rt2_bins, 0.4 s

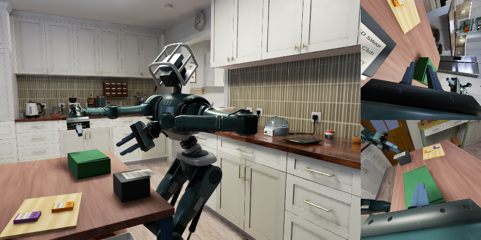R 539 -84 165, 6 89 -45, 99 -9 -5, 0. L 440 282 149, 74 -44 -51, 18 -59 78, 30. Base. Camera 717 1204 364, -50 -86 -11, -86 51 0

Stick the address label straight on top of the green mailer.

0 134 132 130 126 124 142 254 84 202 124 69 148 128 186 128 128 128
